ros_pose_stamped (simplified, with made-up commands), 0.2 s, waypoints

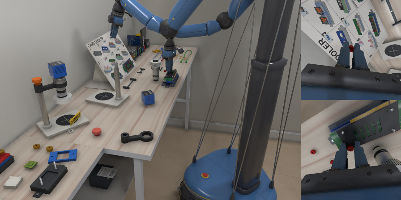R 432 175 61, 0 0 -100, -42 91 0, 20. L 600 461 286, 31 15 -94, -94 18 -28, 13. Base. Camera -806 1163 646, 74 -50 -45, -57 -82 -2
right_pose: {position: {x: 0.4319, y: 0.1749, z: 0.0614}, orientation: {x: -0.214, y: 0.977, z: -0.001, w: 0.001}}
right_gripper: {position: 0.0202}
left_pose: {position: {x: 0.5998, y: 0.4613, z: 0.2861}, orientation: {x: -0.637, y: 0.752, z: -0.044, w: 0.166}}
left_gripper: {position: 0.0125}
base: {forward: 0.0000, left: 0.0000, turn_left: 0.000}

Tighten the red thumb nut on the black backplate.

right_pose: {position: {x: 0.4314, y: 0.1744, z: 0.0631}, orientation: {x: -0.159, y: 0.987, z: -0.001, w: 0.001}}
left_pose: {position: {x: 0.5997, y: 0.4613, z: 0.2862}, orientation: {x: -0.637, y: 0.752, z: -0.044, w: 0.166}}
left_gripper: {position: 0.0000}
base: {forward: -0.0001, left: 0.0000, turn_left: 0.000}
